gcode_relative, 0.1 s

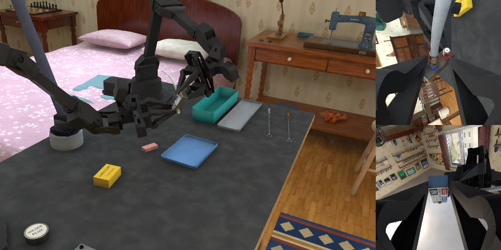R 350 2 981, 84 51 15, -54 82 20, 24. L 367 43 1011, -27 -86 -44, 24 38 -89, 26. Camera 676 -846 1373, -28 86 -43, 94 33 4

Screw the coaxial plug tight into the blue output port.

T1 G91 G1 X0.0 Y0.0 Z0.0 A0.0 B0.0 C0.0 S13.8
T2 G91 G1 X-0.5 Y-0.4 Z-1.2 A-6.5 B10.4 C2.0 S26.4
